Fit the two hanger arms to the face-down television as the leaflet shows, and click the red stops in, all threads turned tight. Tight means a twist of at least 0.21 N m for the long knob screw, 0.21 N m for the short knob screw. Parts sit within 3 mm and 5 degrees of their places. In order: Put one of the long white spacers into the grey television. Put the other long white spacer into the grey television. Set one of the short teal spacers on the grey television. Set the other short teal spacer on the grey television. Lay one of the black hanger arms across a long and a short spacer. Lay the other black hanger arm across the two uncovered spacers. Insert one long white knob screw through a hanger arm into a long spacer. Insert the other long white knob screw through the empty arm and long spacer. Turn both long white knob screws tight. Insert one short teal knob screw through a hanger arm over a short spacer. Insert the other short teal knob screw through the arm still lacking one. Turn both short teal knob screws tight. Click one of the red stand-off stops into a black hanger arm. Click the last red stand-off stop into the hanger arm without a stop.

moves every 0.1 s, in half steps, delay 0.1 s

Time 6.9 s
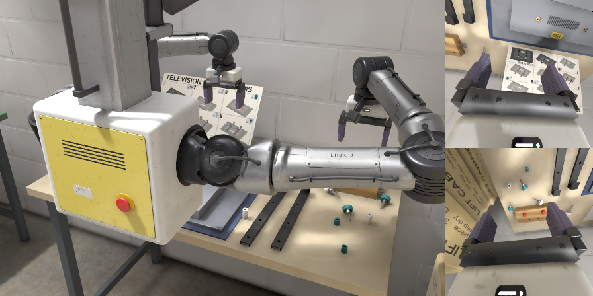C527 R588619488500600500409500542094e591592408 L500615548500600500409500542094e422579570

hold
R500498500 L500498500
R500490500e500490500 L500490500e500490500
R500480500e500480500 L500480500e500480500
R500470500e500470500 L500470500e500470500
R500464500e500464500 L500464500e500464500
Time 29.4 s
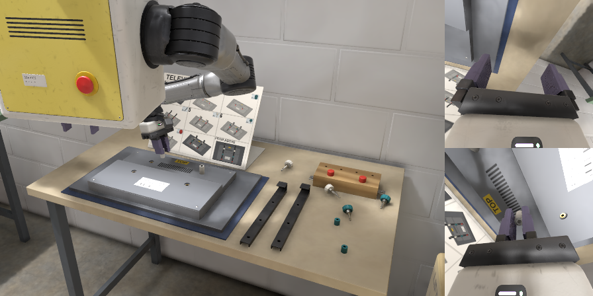C527 R444660559521595479431499427015e501589536 L376647573500600500403500523094e308563549

R450520544
R472524526e452502502
R491518511
hold
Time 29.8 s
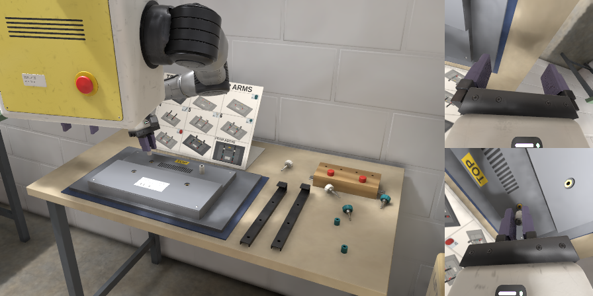C527 R434664567521595479432500427015e489589537 L376648573500600500403500523094e308563549

hold
hold
hold
hold
R507512492
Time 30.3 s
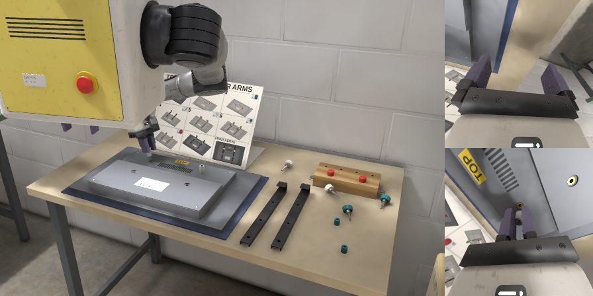C527 R435665567521596480432500427015e489590537 L376648573500600500403500523094e308563549

R511524489
R509524489
R504518494
R500514500
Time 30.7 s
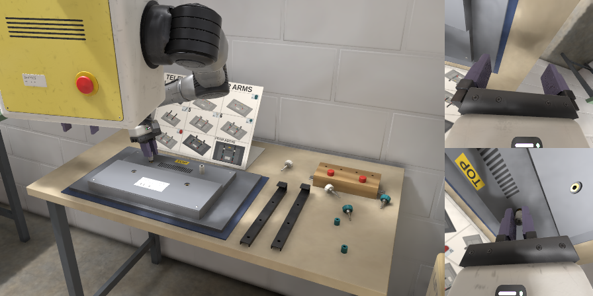C527 R436669565521596480432500427015e490592535 L376648573500600500403500523094e308563549

R500512500
R500506500
hold
hold
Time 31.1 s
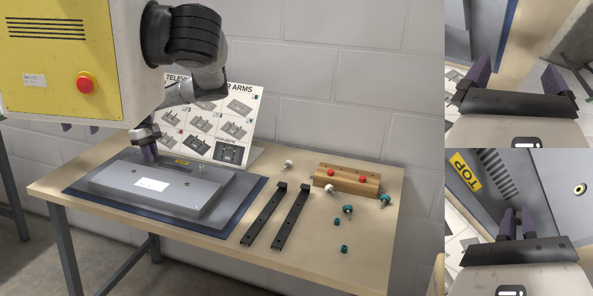C527 R436671565521596480432500427015e489593535 L376647573500600500403500523094e308563549

R500500500502500500515
hold
R500500500500500500500
hold
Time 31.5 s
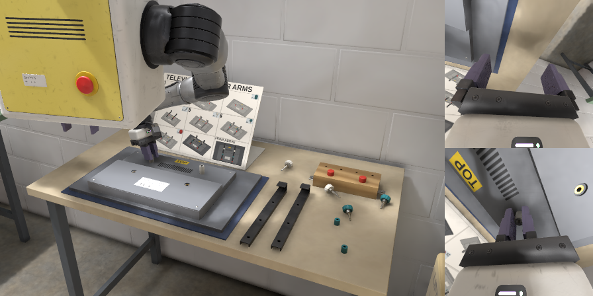C527 R436671565521596480432500427018e490593535 L376648573500600500403500523094e308563549

hold
hold
hold
hold
R502480498500500500506
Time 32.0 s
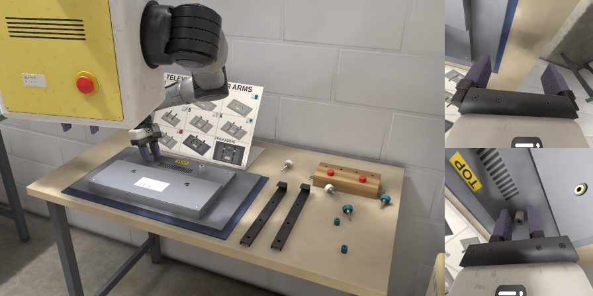C527 R436671565521596480432500427030e490593535 L376648573500600500403500523094e308563549

R510460495
R542458481
R575468464
R594482451e607484486
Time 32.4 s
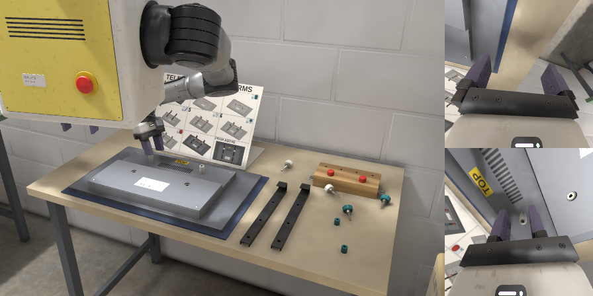C527 R445663561521596481432501427036e503589535 L376647573500600500403500523094e308563549

R596494449e604484478
R596500451e599488469
R594500449e595488463
R596500449e591486459
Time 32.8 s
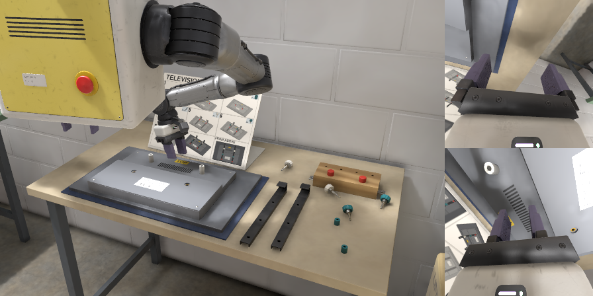C527 R466662550521596481432500427036e525586529 L376647573500600500403500523094e308563549

R596500451e588484455
R596502451e586482450
R596502449
R596500449
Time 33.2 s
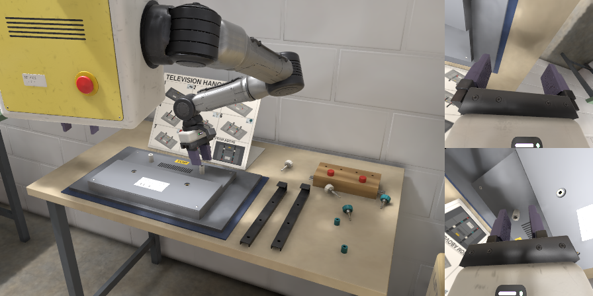C527 R487662538521596481432500427036e544582517 L376648573500600500403500523094e308563549

R596500451
R596500451
R596500451
R594500451e557466432
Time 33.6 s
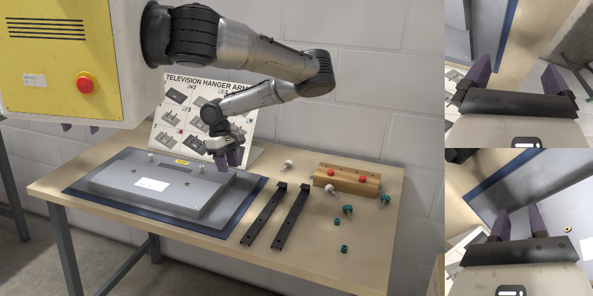C527 R508662527521596480432500427036e560577501 L376647573500600500403500523094e308563549

R594500451
R594500451
R596502449
R596500449
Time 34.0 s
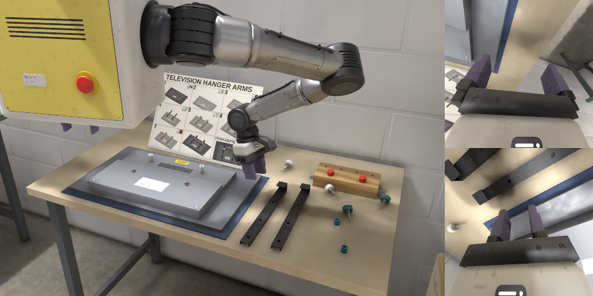C527 R529662516521596480432500427036e571570484 L376648573500600500403500523094e308563549

R596500451
R594500451
R594500449
R596500451
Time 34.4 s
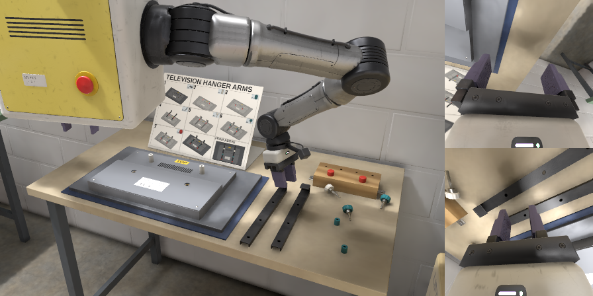C527 R550662504521596480432500427036e577563466 L376648573500600500403500523094e308563549

R596500451e511468439
R594502451
R592510453
R584530454498500498500
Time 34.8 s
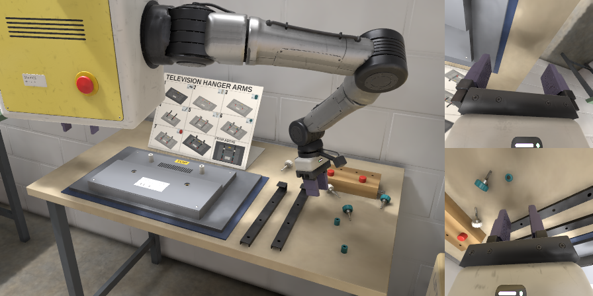C527 R571663493521596480431500427036e578557452 L376648573500600500403500523094e308563549

R569548465
R542552481
R517544491
R504524496
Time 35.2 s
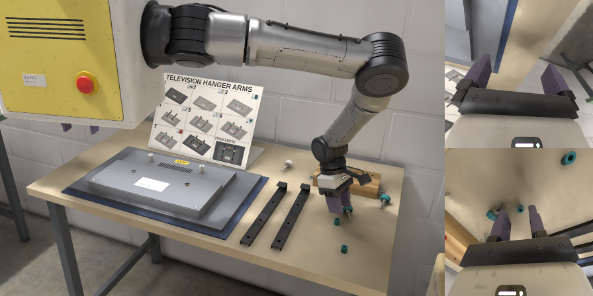C527 R581673488522595480432500427036e578560454 L376647573500600500403500523094e308563549

R500508500
hold
hold
R498516500
